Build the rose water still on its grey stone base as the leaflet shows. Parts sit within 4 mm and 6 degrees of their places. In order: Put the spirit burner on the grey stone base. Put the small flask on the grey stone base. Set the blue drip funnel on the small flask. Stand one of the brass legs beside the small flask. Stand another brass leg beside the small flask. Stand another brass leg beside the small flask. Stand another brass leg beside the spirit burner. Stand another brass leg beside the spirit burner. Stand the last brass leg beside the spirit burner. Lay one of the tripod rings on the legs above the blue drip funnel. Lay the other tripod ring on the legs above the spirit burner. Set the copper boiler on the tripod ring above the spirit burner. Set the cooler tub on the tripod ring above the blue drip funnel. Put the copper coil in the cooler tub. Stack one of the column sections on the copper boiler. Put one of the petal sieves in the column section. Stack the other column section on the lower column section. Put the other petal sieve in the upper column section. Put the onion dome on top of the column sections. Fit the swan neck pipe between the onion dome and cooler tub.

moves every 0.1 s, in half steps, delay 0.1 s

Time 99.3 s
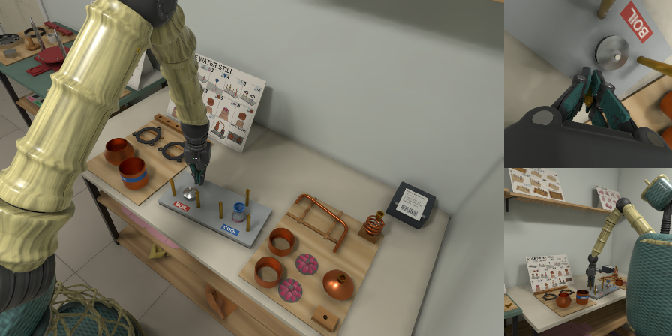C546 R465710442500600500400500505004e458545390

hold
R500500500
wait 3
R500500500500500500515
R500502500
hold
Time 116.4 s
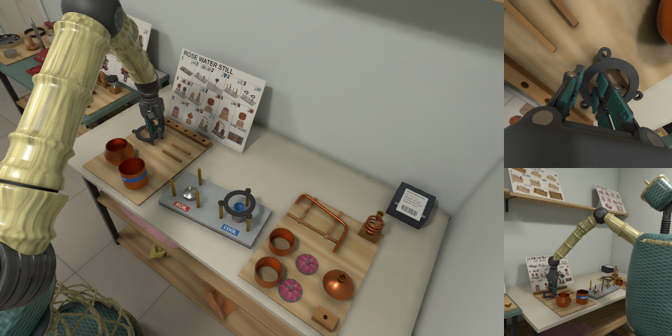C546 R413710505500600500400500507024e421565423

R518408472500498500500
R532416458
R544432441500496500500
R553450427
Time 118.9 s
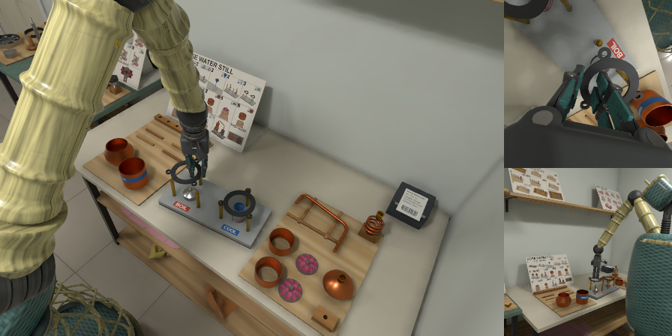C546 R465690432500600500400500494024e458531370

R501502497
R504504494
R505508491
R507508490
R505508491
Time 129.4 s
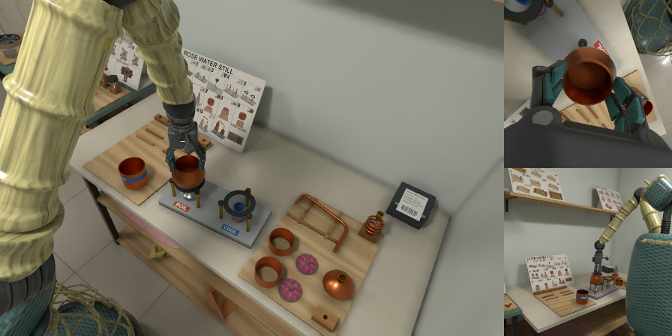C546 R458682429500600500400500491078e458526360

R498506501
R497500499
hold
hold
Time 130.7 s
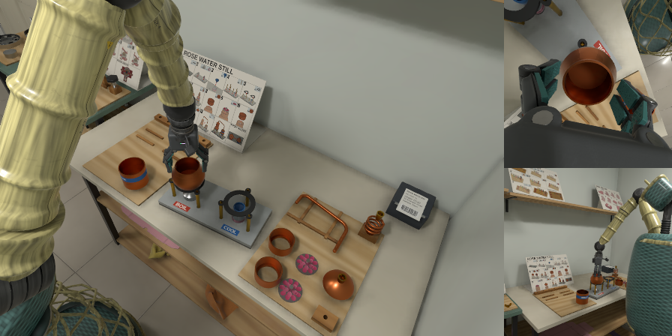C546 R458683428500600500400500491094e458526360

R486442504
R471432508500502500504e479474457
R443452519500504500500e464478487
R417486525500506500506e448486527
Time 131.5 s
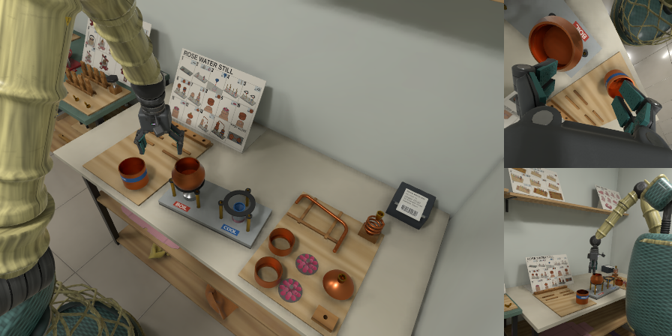C546 R434674436501600500400501497100e438520366

R408532529501508502500e439512561
R410534528501506502500
R421540524501506502500
R436544519501506502500
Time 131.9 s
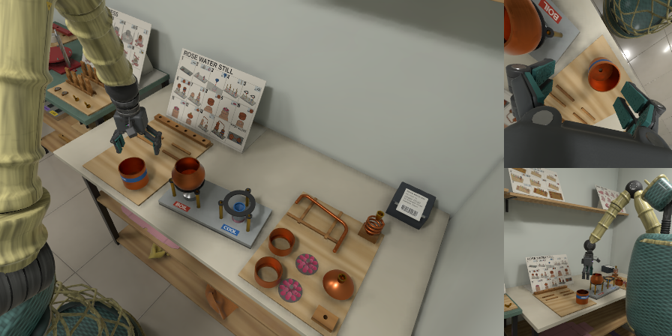C546 R414681442501600500400501502105e424524380

R457546512
R477544508501502502503
R493534503
R498522501
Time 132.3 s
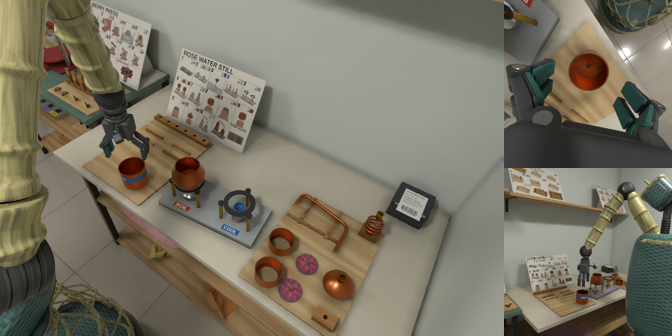C546 R406691445500600500400500505108e418529389

hold
hold
R500500500
hold
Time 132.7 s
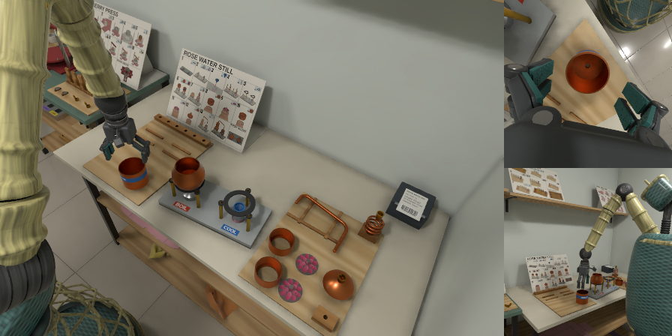C546 R406693445500600500400500504108e418529390

hold
hold
R500514500
R500530500
R501544502
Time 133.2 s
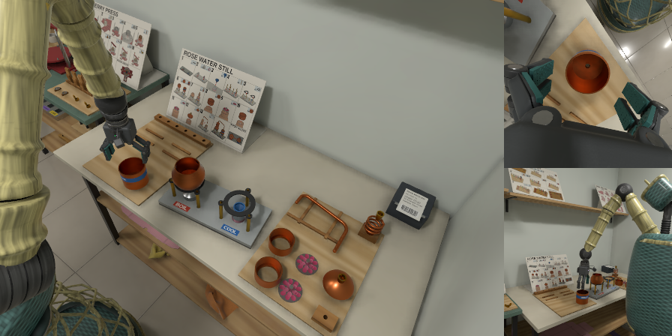C546 R406695445500600500400500504108e418531393

R501550502
R499546498
R499536498
R500524500
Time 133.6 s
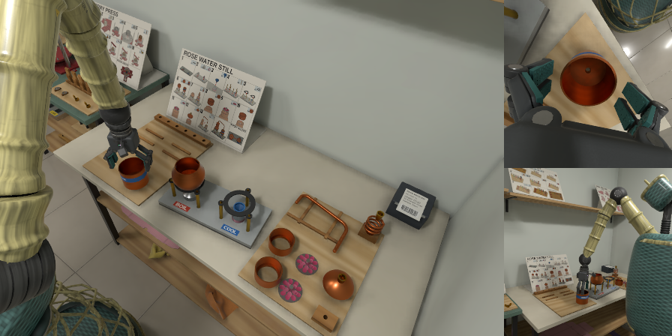C546 R406705445500600500400500504108e416537401

R500516500
R499508498
hold
hold
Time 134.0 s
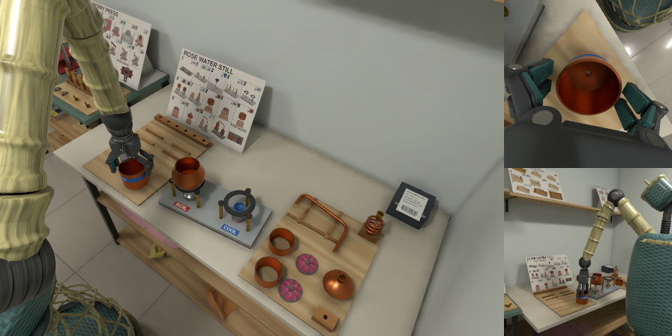C546 R406708445500600500400500504108e416539402

R500500500500500500468
hold
hold
hold
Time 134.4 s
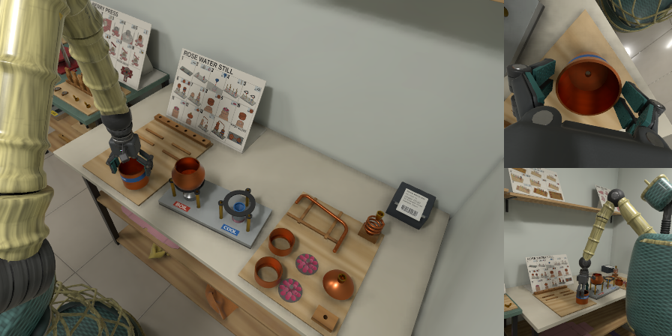C546 R406708445500600500400500504088e415539402

hold
hold
hold
hold
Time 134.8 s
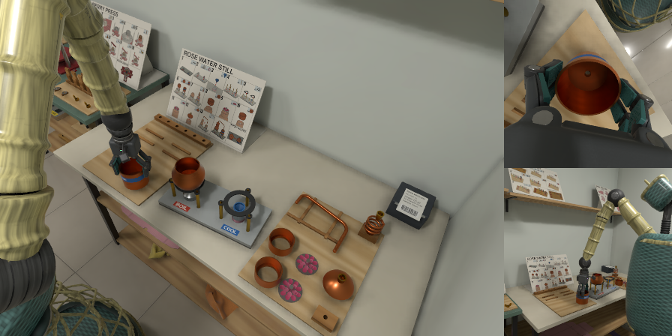C546 R406708445500600500400500504088e416539402

R500480500
R500458500
R500430500
R500406500
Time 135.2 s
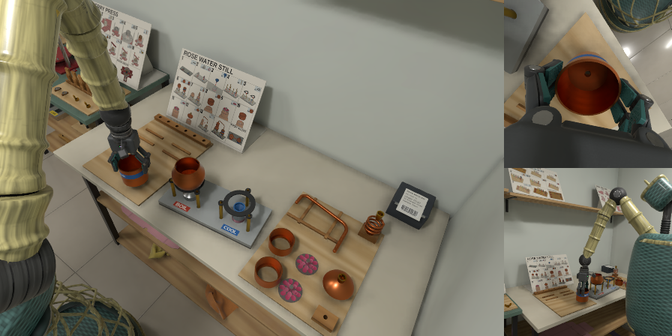C546 R406700445500600500400500504088e417533396

R503394501
R505392498
R519394494e533452411
R534402487500498500500e542458412
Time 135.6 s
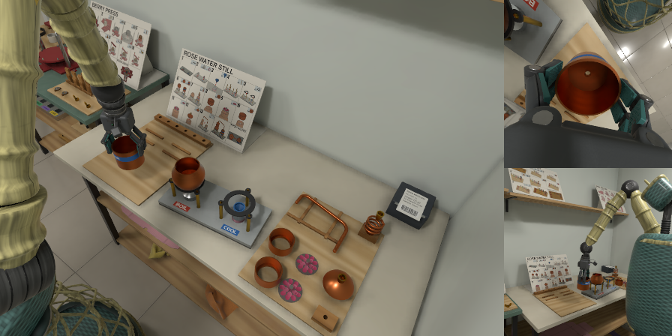C546 R408677444500600500400500505088e422521377

R557416480e552468414
R575436472500498500500e556478419
R588458466500496500500e558488429
R597476462499496498500e559496441
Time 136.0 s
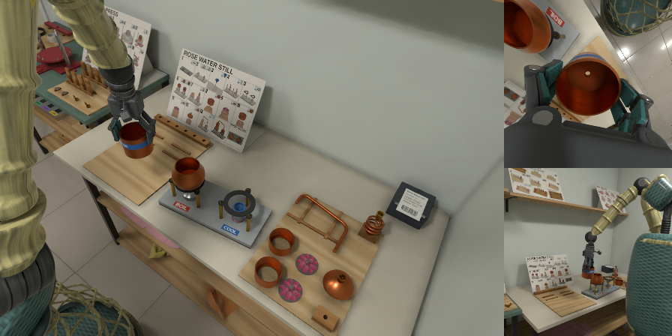C546 R426662437500600501400500502088e434516359

R601490460e560502448
R601496460499498498500
R601496460499496498500
R600496459
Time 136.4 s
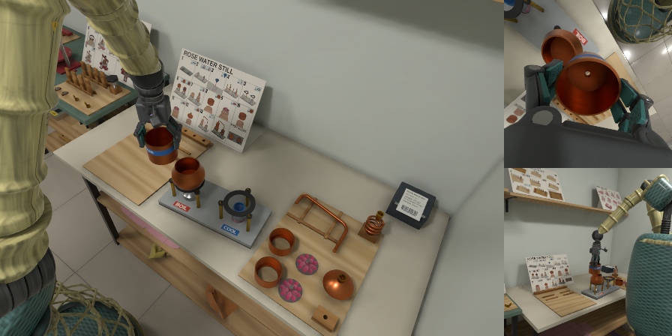C546 R445661429500600500400500500088e448517347

R600496459499498498500
R601496460
R601496460499498498500
R602498460499496498500e554520448
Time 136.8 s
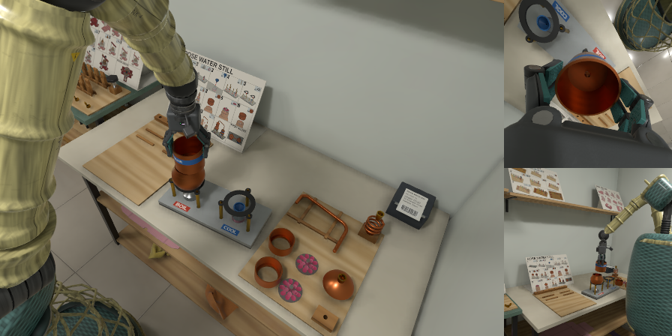C546 R470660419500600500400500498088e459519335

R601504460e555522452
R595516463499498498500e548524464
R578536468499496498500
R558556477
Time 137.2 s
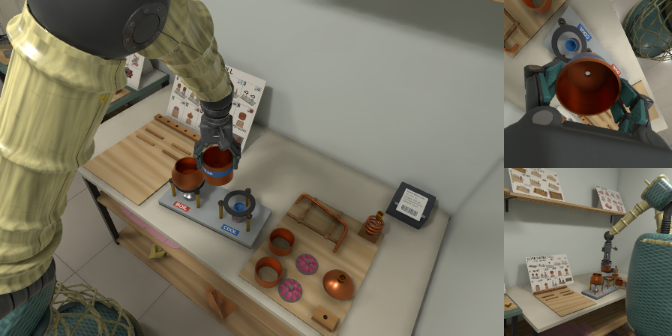C546 R489667412500600500400500495088e471525327

R536560487
R516554493
R505538496
R499520498
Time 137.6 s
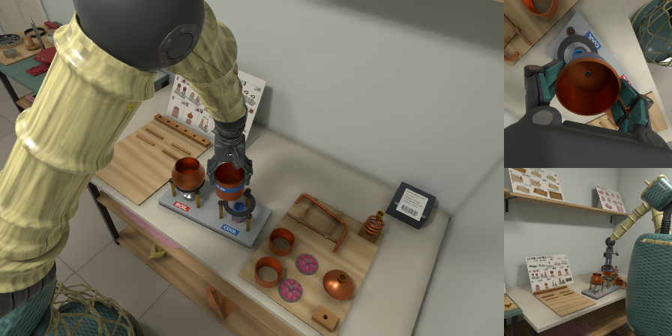C546 R492677410500600500400500495088e476529333

R498508501
R498500501500498500500
hold
hold
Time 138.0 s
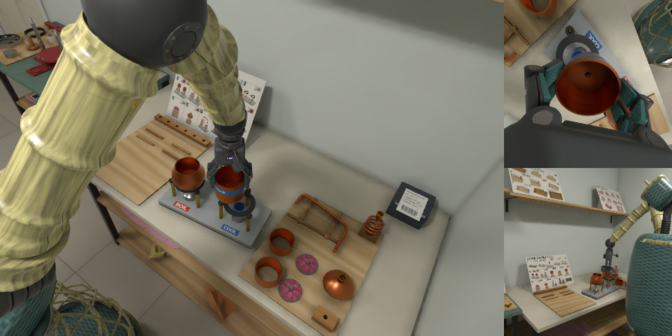C546 R492678410500600500400500494088e476530334

hold
hold
R507502497
R516506493
R520508491
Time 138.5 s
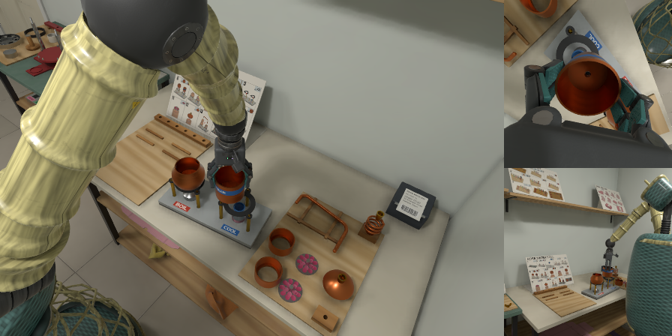C546 R494679410500600500400500494088e477531334

R522510490
R519510489
R518510490
R514508492
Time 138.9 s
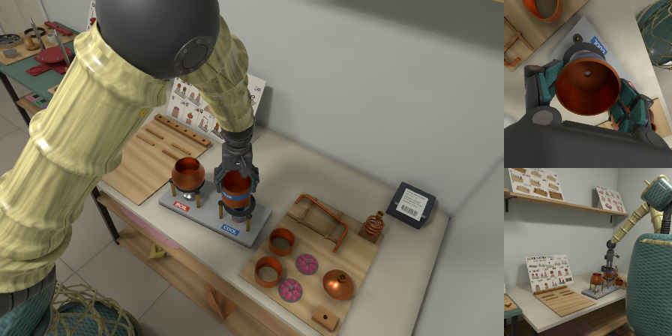C546 R498681408500600500400500494088e480533333

R509506496
R504506498
R500508500
R498512501e508506508
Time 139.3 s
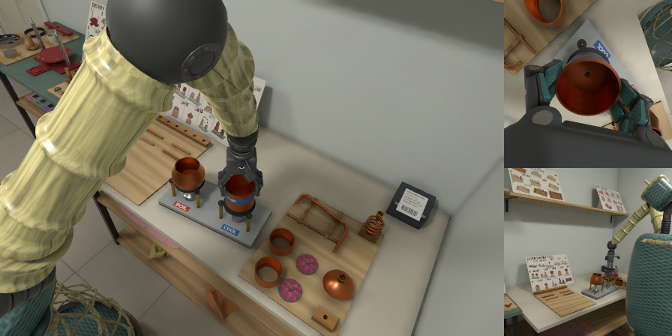C546 R500684407500600500400500494088e481534334

R498514501e508508508
Re504504505
hold
hold
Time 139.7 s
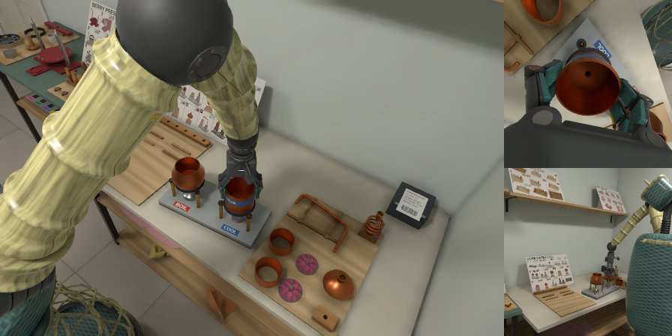C546 R500686407500600500400500494088e483535335

hold
R499502498500500500515
hold
R500502500
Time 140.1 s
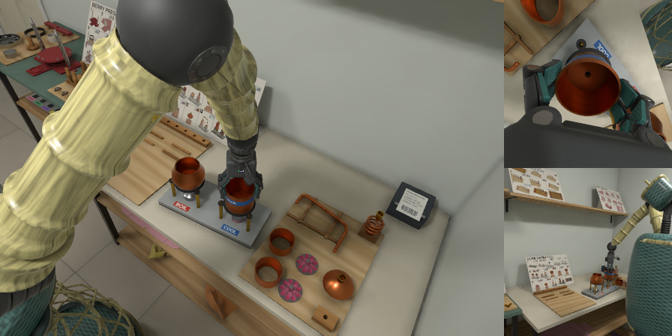C546 R500686407500600500400500494102e483535335

hold
hold
hold
R500480500
R500460500
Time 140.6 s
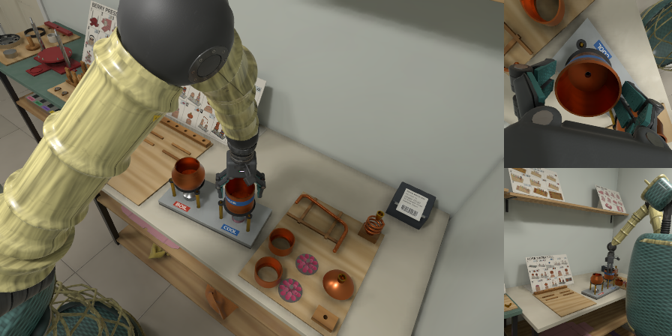C546 R500686407500600500400500494103e482534334

R506436499502502499500
R519422498500508500495
R550436495500518500500e492490458
R580462493500528500494e508504474
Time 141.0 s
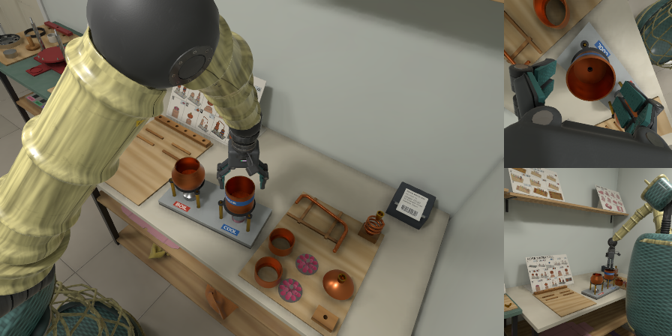C546 R506670406501600501400501501098e479530324

R599488492498534501500e519516494
R605504491497536499495e526522508
R603510490499534498500
R601508491499534498496
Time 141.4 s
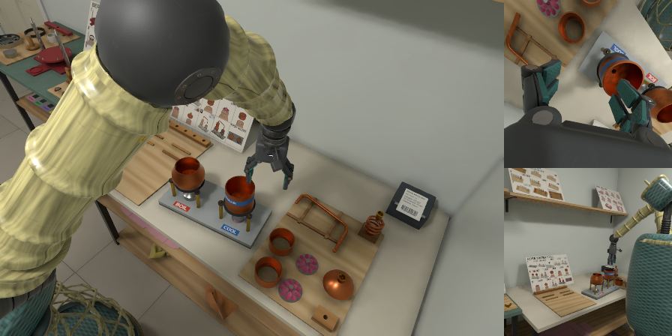C546 R525670404500600500403500524089e485535324

R603508490499534498500
R603510490499534498495
R603510490499536498500e533534516
R603510490501534497496e533536516
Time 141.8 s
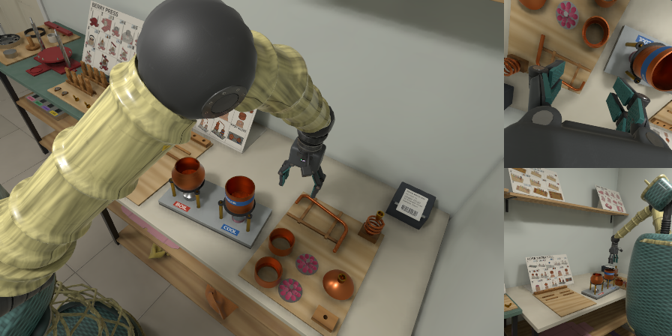C546 R551672402500600499415500552080e492542327

R604510489501534497500e533538521
R602510488499534498495
R603508490499536498500
R603508490499534498496
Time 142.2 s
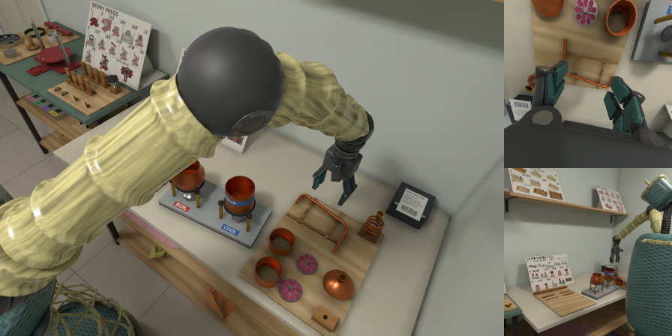C546 R571673400500600499429500570071e499551332

R603508490499534498500
R601510491501534497496
R594510491501532497500e536558522
R581510491499528498500e533558521
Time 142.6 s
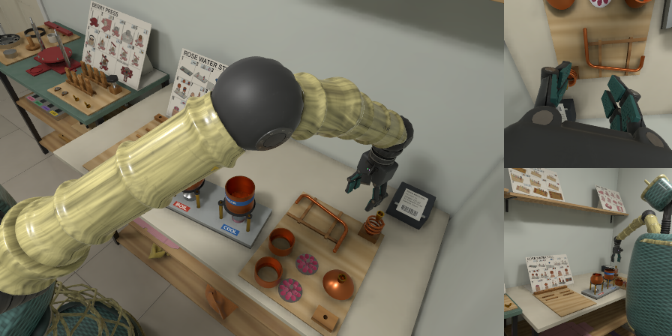C546 R596676397499600500452500588063e508564338

R562520492499522498500
R538530497501516497500
R517526499
R503516501
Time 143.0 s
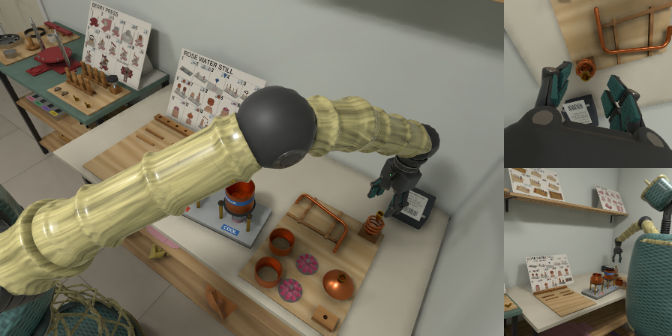C546 R606681396499600499463500593063e512573342

R496508502
hold
hold
hold
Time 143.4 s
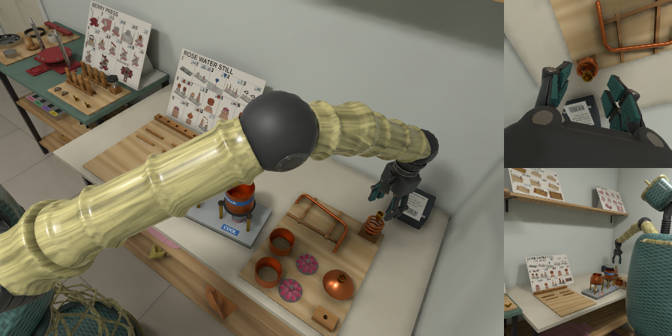C546 R606683396500600500463500593063e512574342

hold
hold
hold
hold
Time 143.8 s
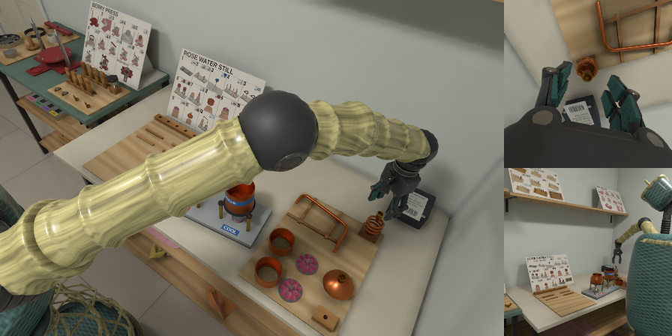C546 R607683396500600500463500593063e512574342

hold
hold
R498496501
R496496502
hold
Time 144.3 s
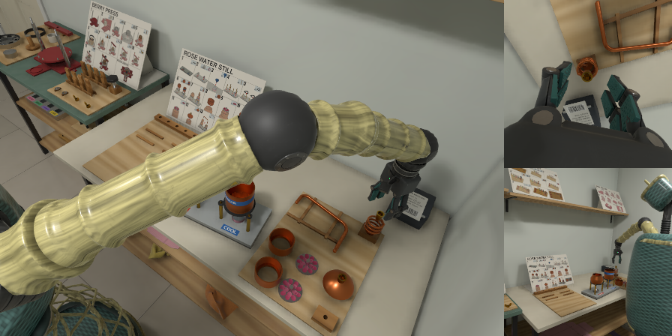C546 R606682396500600500463500593063e512574342

hold
hold
hold
R500508500500500500492
R503520501500500500482
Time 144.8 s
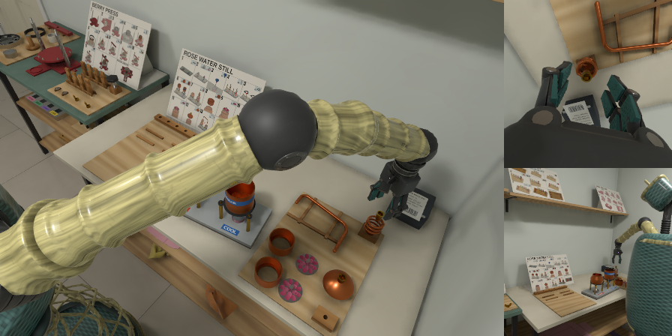C546 R606683397500600500463500593063e512574342

R504534500
R504538498
R501534497
R497526499
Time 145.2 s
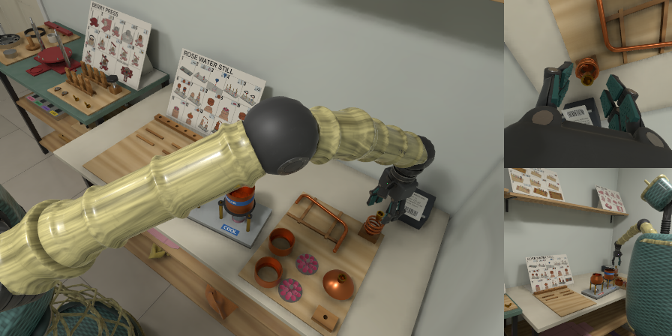C546 R607691396500600500463500593045e514579344

R498518501
R498512501
hold
hold
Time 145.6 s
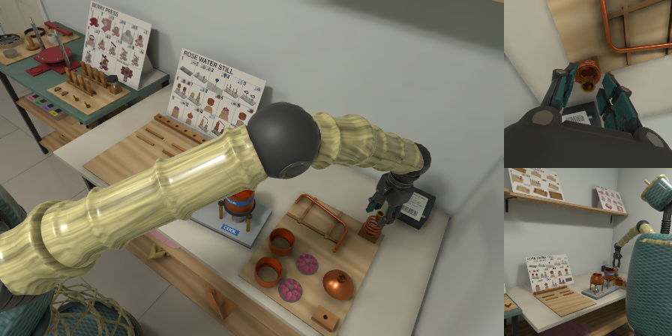C546 R607694397500600500463500593045e515580344

R498496501500500500463
hold
R498498501
hold
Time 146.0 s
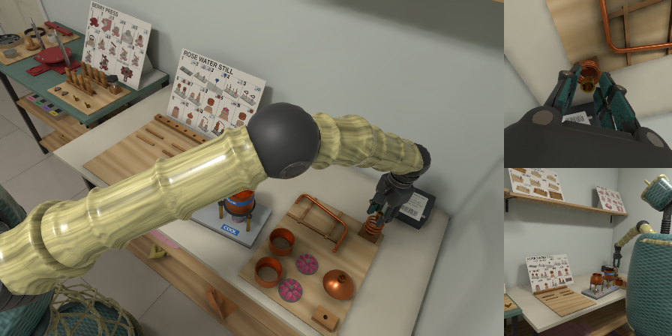C546 R607694397500600500463500593018e515580344

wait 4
R499500498
hold
hold
R498480501
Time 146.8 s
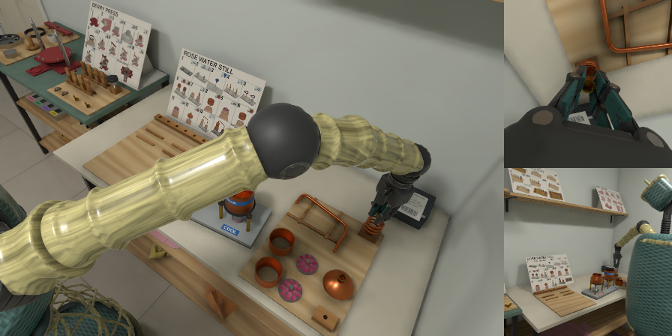C546 R607694396500600500463500593018e515581344

R498458501
R488428503
R473410503
R442412508499498498500
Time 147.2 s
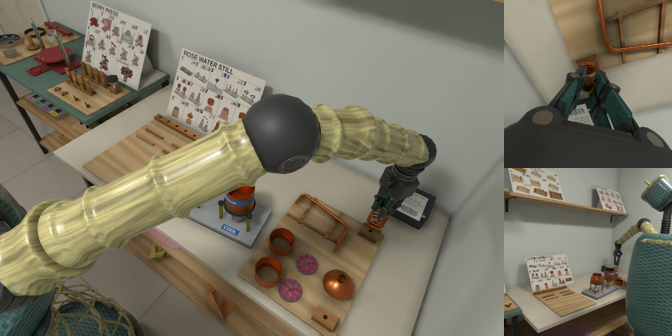C546 R606681396500600500463500593018e511571342

R413428512497496499500e455420478
R397444514498496501500e453424477
R390456513498496501500e453432481
R388462514499496503500e452436484
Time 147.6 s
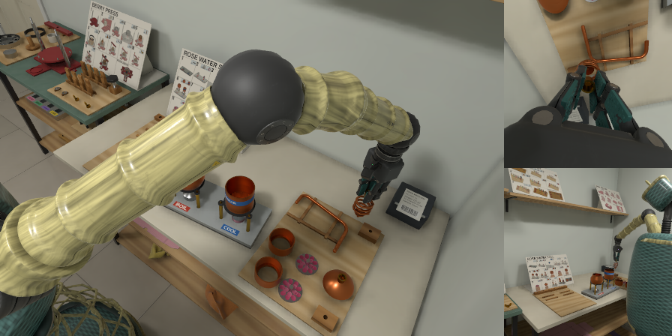C546 R586669398501600500460501592018e499552338

R392464512499496503500e452442486
R396466511501496502500
R401470508501496502500
R402470506499496503500
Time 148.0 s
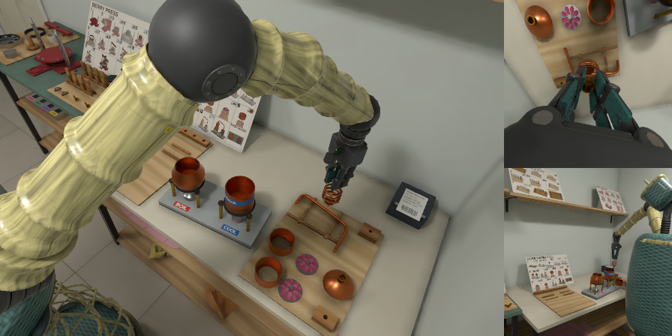C546 R562661401502600500458501591018e486538335

R397468510499496503500
R390462513501496502500e439450485
R389462511e438454483
R395464509498496501500e438456488
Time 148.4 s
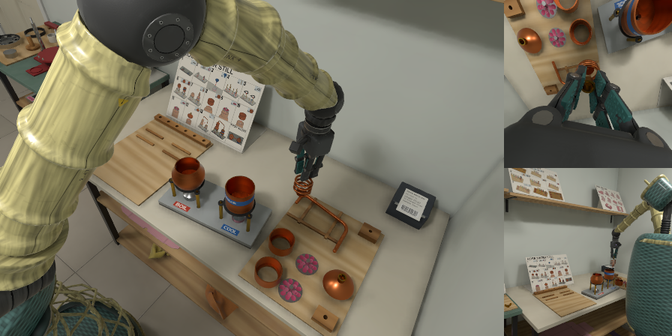C546 R536653403501600500455500589018e472526333

R396466511499494503500
R395466513
R394464512500496500500
R396468513500496500500
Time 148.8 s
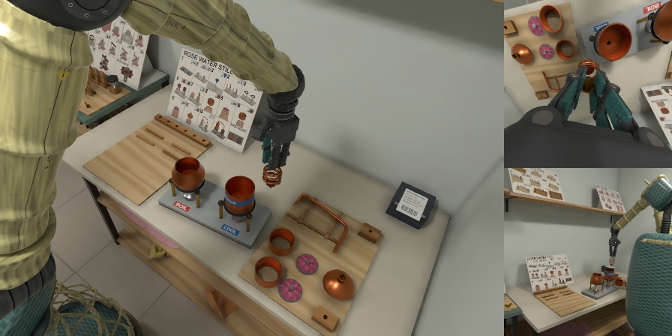C546 R516647405501600500452501588018e457517330

R406478510499496503500
R432506508e473490499
R459528505e497500508
R479534503
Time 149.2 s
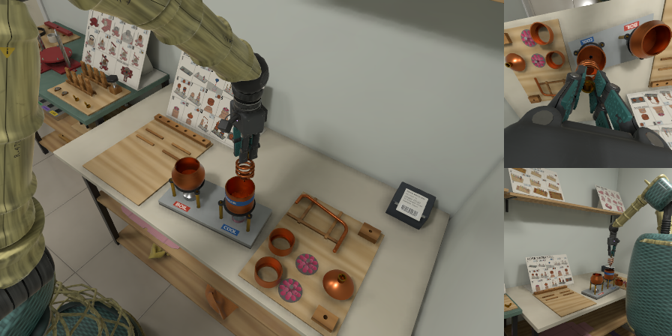C546 R501648407501600499451501587018e449514331

R492522501
R496510500
hold
hold
